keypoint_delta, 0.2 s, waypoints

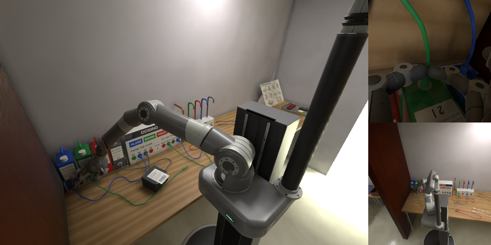R -576 789 719, -45 88 -13, -65 -42 -63, 0, tips 0 -15 161, 30 94 176, 0 7 162, -30 94 176. Base. Camera 841, -1 48 88, 100 1 0

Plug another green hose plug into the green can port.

R502499498499500499499500499t500517487i500505498m500477482r500504498 B500500500
